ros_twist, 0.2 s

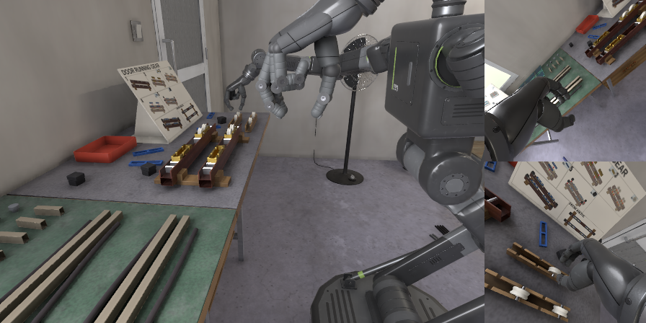R 589 -434 924, 0 0 -100, 100 -1 0, 24, tips 15 27 124, 24 66 125, 6 66 125, -10 40 66, -21 39 60. L 350 399 1106, 0 -1 -100, -98 18 0, 33, tips 15 -23 124, 24 -71 125, 6 -71 125, -10 -40 66, -22 -39 60. Base. Camera 364 809 1196, 15 -91 -38, -99 -15 -3

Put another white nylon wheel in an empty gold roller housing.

right_twist: {linear: {x: 0.000, y: 0.006, z: -0.054}, angular: {x: 0.00, y: 0.00, z: -0.04}}
right_gripper: {position: 0.024}
right_thumb: {thumb_x: 0.000, thumb_y: 0.000, thumb_z: 0.000}
right_index: {index_x: 0.000, index_y: 0.000, index_z: 0.000}
right_middle: {middle_x: 0.000, middle_y: 0.000, middle_z: 0.000}
right_ring: {ring_x: 0.000, ring_y: 0.000, ring_z: 0.000}
right_little: {little_x: 0.000, little_y: 0.000, little_z: 0.000}
left_twist: {linear: {x: 0.000, y: 0.000, z: 0.000}, angular: {x: 0.00, y: 0.00, z: 0.00}}
left_gripper: {position: 0.034}
left_thumb: {thumb_x: 0.000, thumb_y: 0.000, thumb_z: 0.000}
left_index: {index_x: 0.000, index_y: 0.000, index_z: 0.000}
left_middle: {middle_x: 0.000, middle_y: 0.000, middle_z: 0.000}
left_ring: {ring_x: 0.000, ring_y: 0.000, ring_z: 0.000}
left_little: {little_x: 0.000, little_y: 0.000, little_z: 0.000}
cmd_vel: {linear: {x: 0.000, y: 0.000}, angular: {z: 0.00}}
